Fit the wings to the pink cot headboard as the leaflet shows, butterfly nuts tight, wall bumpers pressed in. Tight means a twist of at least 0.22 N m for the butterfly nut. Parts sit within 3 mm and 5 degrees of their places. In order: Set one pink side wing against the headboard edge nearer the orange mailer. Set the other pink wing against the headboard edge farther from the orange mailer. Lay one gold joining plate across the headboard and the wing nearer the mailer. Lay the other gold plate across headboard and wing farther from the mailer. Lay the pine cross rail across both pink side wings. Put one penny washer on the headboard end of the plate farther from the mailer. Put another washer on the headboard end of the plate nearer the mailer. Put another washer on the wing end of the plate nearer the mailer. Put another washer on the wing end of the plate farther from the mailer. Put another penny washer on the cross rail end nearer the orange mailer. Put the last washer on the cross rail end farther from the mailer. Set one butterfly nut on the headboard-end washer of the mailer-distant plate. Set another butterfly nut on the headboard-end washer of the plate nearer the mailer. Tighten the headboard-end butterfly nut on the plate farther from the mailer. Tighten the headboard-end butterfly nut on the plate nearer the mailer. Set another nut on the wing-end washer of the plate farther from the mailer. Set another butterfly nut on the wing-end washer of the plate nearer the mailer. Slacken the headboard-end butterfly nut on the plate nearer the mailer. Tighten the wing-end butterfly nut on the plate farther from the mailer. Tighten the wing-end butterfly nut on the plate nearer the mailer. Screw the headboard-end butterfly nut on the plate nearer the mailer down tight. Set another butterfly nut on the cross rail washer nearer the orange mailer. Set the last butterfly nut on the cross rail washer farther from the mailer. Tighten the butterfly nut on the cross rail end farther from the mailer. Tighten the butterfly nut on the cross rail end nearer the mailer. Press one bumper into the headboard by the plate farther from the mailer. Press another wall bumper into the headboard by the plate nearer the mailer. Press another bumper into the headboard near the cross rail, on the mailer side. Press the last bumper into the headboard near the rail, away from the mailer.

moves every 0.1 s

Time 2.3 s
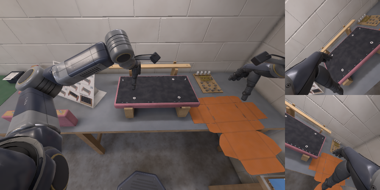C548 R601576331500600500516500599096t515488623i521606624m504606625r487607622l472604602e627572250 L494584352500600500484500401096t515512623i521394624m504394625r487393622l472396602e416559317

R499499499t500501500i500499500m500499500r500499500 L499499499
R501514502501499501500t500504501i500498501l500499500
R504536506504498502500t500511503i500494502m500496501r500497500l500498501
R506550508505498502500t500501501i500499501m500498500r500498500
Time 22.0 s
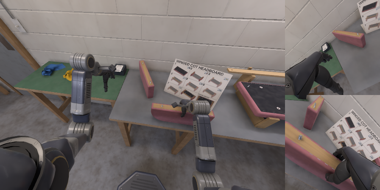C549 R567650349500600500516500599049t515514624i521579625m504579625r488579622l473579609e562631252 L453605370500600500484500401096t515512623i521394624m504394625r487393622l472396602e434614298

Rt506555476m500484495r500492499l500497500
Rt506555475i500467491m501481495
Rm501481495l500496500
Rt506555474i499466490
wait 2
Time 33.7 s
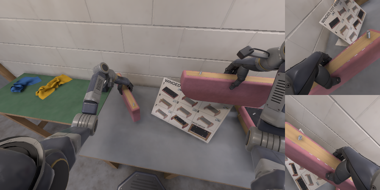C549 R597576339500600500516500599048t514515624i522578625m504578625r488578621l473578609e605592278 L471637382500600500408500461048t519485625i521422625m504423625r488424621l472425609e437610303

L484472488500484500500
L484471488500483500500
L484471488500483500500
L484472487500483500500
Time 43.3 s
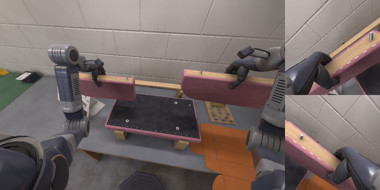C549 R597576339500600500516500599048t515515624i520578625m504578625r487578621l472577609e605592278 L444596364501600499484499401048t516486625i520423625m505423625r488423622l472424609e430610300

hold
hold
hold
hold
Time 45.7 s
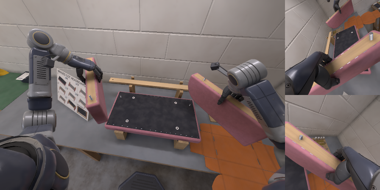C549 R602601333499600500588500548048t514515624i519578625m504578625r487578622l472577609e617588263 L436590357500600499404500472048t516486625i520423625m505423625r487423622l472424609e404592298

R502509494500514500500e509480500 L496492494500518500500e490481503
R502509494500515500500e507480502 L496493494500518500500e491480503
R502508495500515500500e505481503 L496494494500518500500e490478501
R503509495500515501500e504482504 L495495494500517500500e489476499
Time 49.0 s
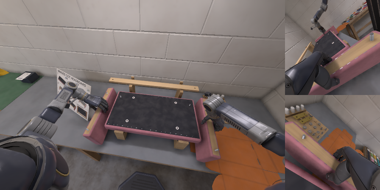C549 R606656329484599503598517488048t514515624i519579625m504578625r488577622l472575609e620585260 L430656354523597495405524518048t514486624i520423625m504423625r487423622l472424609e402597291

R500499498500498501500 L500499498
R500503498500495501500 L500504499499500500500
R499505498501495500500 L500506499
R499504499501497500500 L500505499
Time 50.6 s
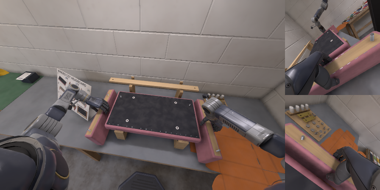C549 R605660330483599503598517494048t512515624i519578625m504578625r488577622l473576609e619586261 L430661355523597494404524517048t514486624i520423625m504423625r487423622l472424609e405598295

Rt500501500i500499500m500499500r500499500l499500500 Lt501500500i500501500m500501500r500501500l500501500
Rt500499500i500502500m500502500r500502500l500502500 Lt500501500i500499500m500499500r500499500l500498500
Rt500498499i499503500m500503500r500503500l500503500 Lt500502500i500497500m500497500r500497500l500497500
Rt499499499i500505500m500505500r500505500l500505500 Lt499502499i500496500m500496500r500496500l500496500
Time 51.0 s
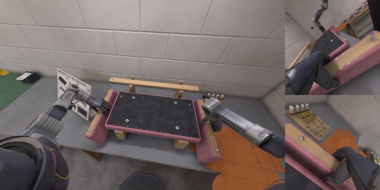C548 R605660330483598503598517494053t513511624i519579625m504579625r488578622l472577609e619587261 L430662356524597494405524517053t515489624i521422625m504422625r488422621l472423609e406598296

Rt500495499i500506500m500505500r500506500l500506500 L500501498t500508499i500492500m500492500r500492500l500493500
Rt501498500i501502500m500502500r500502500 Lt500505500i500490500m500491500r500491500l500493500
Rt502502501i502498500m500498500 Lt500501501i500493500m500494500r500494500
Rt502506501i502496500 Lt500497501i500499500r500498500
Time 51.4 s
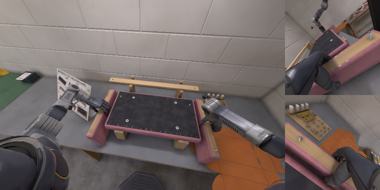C549 R605661329483598503598517494063t514505624i520584625m504583625r488582622l472583609e619587260 L430662355523597494404524517067t515495624i521411626m504414626r488412621l472413609e405598295

Rt502508501m500498500 Lt500496500i500504500r500503500
Rt502509501 Li500505500m501497500
Rt501508500 Lr500503500l501500500
Rt501508500
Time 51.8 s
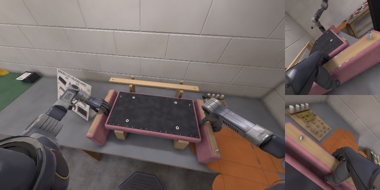C548 R605660329483598503598517494055t515511625i521581625m504581625r488582622l472583609e620587260 L430662355523597494404524517062t515491624i521415626m504414625r488415621l472413609e406598295

Lm500496500
R501498499500501502500t501500500i500505500m500505500r500504500l500505500 L501497499500500499500t500501500i501500500m500494499r500499500l500499500
R502496499500503505500t501499500i500505500 L502493498500499497500
R502493499500505507500t501496500i500507500m500506500r500506500l500506499e502497497 L503489498501499495500t500504500i501497500m500491499r500496500l500500501
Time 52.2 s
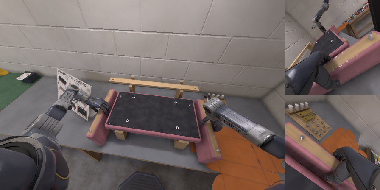C549 R605660329479598503597521492057t515512625i521585625m504584625r488585622l472588609e620587259 L430661355525596494405526516063t515491624i521415626m504413625r488414622l473412609e405598295

R501491499500506509500t501495500i500504500e503497496 L503488498501499494500i500497500m500490500r500497500
R501492499500505510500t500492500i500505500m500506500r500506500l500504499e502499495 L502490498500499493500t500507500i500492500m500489500r500493500l500496499
R499492499501503509500t500493500e502500494 L503491498499499492500i499493500m500490500l500494498
R497492499501501508500t500491500i500506500m500507500r500507500l500505498 L506491498498500492500t501507500i499493499m500488499r500492500l500492497
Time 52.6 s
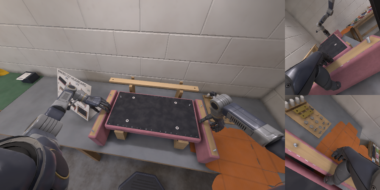C548 R604656330466594506593534485073t516503625i521590625m504590625r488591622l472592608e621586257 L432657355536593494408536515079t514497624i521406626m504400625r487408622l473409609e405598295

R495493500501500507500t500493500 L508492497499500493500m500499500r500495500
R493493500501500506500t499495500i500505500m500505500r500505500l500505498 L510492497499500495500t500506500i500496500r500495500l500495498
R491494500501500505500i500503500 L512492496499500496500t500504500m500506501
R491494500501500503500i500503500m500503500r500503500l499505498 L511494497500500497500
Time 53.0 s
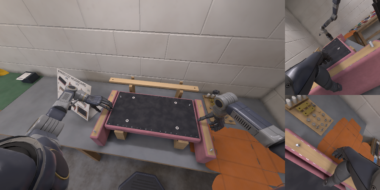C549 R601653330458590507589543486085t515496625i521596625m504596625r488597622l473597606e621587255 L436653354544590492412545514089t515504624i521401625m504399625r487402622l473402606e406600294

R491495500500500502500i500502500 L506497498500500498500
R492496500500500502500 L504498498i500501500
R494498500 L504499498
R496499500 L504500498
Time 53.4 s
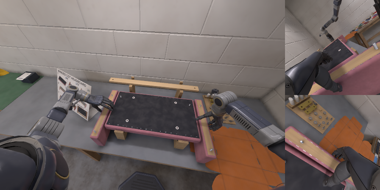C549 R598652331455589507588545486088t515496625i521598625m504598625r488599622l472599605e621587256 L439653354545589492412546514089t515505624i521402625m504401625r487401622l473402605e406601294

R496499500 L503499498
R496499500 L503499498
R495499500 L504499498t500498501
R496500499 L504499498t500496501
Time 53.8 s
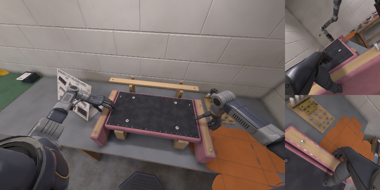C548 R597652331456589507588545486089t515496625i521600625m504600625r488599622l472599605e620587257 L440652354545589492412546514091t515508624i521402625m504401625r487401622l473402605e406602293

Ri500497501
Lt501493501
R498500499m500497501 Lt501492502
Ri499496501m500496501r500499499 Lt501491502
R502494498 L497495499t501490502
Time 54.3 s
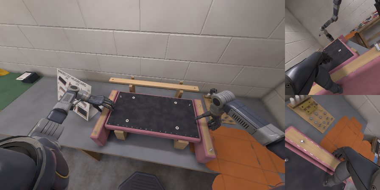C549 R596651331456590507588545486090t515496625i521600625m504600625r488599622l472599605e620587257 L440652353545589492412546514093t515509623i521402625m504401625r487401622l473402605e406602293

R509484497i500495501e505490497 L490485501t501489502
R514473499501497500500m500496500e508483497 L489474502500497500500
R514464502502493498500i500498500r500501501e508479500 L494465501499492502500e483494486
R514465505502489496500i500502500m500501500 L500466500497488504500t499503499
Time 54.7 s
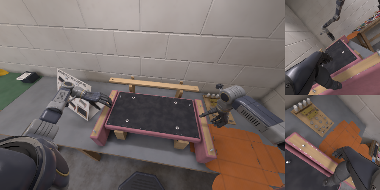C549 R601641331456590506589544491085t515496625i521595626m504596626r488599621l472599605e623581255 L437642355544589494411545509082t516499625i521402625m504401625r487401622l473402605e401599289

R515475508503485495500m500502500 L504474500497485504500t499506499
R515483510503483495500 L506482502497484504500
R516486510503484495500 L506485503496483504500
R516487510503484495500 L507486502496483504500
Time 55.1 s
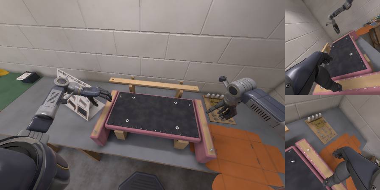C548 R608632336463593500592537515087t515496625i521598626m504598626r488599622l472599605e625575255 L439633356539592499409538484088t515504624i521402625m504401625r487401622l473402605e397602280

R515487509503483495500e503488499 L507487501497483505500
R514486509504483495500e503488498 L507487501497483505500e494501485
R515486509504484494500 L506487501497483504500
R515486509504484494500 L506487502497483504500
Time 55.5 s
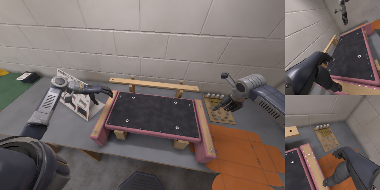C548 R615626340471596496587528540087t515496625i521598626m504598626r488599622l472599605e626570254 L441627357531595504414530459088t515505624i521402625m504401625r487401622l473402605e395603273

R514487509503484495500 L507488502497483505500
R514486510503484495500 L507487502497484505500
R515486510504484495500 L506487502496484504500
R515487509504483495500e502493496 L506487502496483504500e493490500
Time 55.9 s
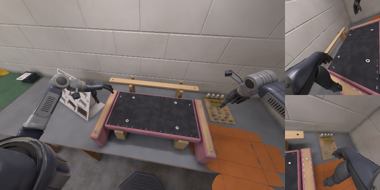C548 R621621344479598494578520560087t515496625i521598626m504598626r488599622l472599605e627568253 L444623359524597505424522439088t515505624i521402625m504401625r487401622l473402605e393602271

R514487508504483495500 L507487502497483504500e492488502
R514486508503484494500 L507487502497483505500
R514486509503484494500 L507487502497483505500
R514486509504483495500 L507487502497483504500
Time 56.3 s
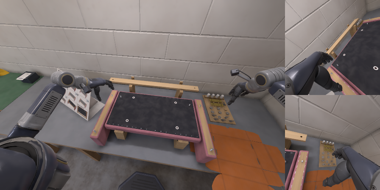C548 R629614350490599495559510581087t515496625i521598626m504598626r488599622l472599605e628565252 L447617361514599505443512418088t515505624i521402625m504401625r487401622l473402605e390596273

R515487509504483495500 L507488503496483504500
R514487509503484495500 L507488502496483505500
R514487508503484495500 L506487502497483505500
R511489506503487496500e500497502 L506487503497483504500e502480523
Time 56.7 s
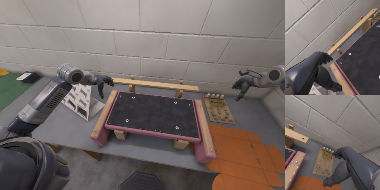C548 R636609354498600499537502593087t515496625i521598626m504598626r488599622l472599605e627565252 L449611362505600503466504406088t515505624i521402625m504401625r487401622l473402605e389590280

R504495502502494498500 L507487503496483504500
L505490501497487503500
L501495500499494502500
L499499499
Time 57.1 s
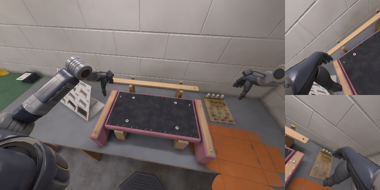C549 R637608355500600500531500595087t515496625i521598626m504598626r488599622l472599605e627565251 L451608363501600499484499401088t515505624i521402625m504401625r487401622l473402605e391583288

hold
hold
hold
hold
R499500499 L499501500
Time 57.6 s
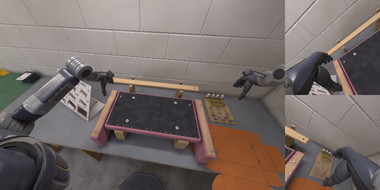C548 R638608355500600500532500595087t515496625i521598626m504598626r488599622l472599605e628565251 L451608363500600499484499401088t515505624i521402625m504401625r487401622l473402605e391583288

hold
hold
R499499499
hold
R498502497500499501500r500499500l500499500
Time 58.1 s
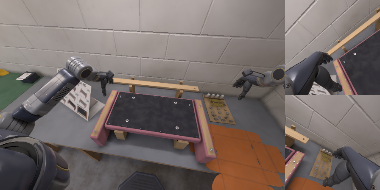C548 R637608355500600500531500595087t515496625i521598626m504598626r488599622l472599605e628565251 L451608363500600499484499401088t515505624i521402625m504401625r487401622l473402605e391584288

R492515485501498507500t500506501i500499500m500499500
R485529472503497514500t500502500r500498500l500499501
R482534466505496517500t500507501i500498500m500498500
R481534465505495517500t501519501i500491501m500495500r500498500l500499501e494537465
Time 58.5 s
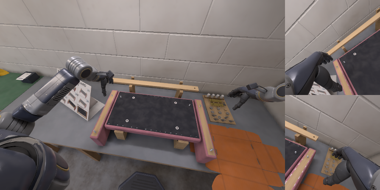C548 R630621343479598505526501597080t515501625i521596626m504596626r488597622l472598606e627577240 L451608363500600499484499401088t515505624i521402625m504401625r487401622l473402605e391583288

R481535466504495517500t500501500i500501500m500500499
R481536468504495518500t500510500i500496501m500497500r500498500l500498501
R481536469504495518500t499489499i500503499m500501500
R482537470503496516500t500500499m500497500
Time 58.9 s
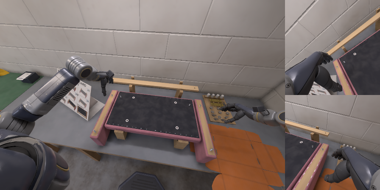C548 R621636330454588509519500598073t515506626i521593627m504594626r488596622l472596607e620594226 L451608363500600499484499401088t515505624i521402625m504401625r487401622l473402605e391583289

R484539476502497512500t500491499i500504499m500501500e480528486
R487541484502497508500t500500499i500501500m500499500e483523494
R491542492501498504500t500495499i500499499m500501500e485520502
R494543497e487516507
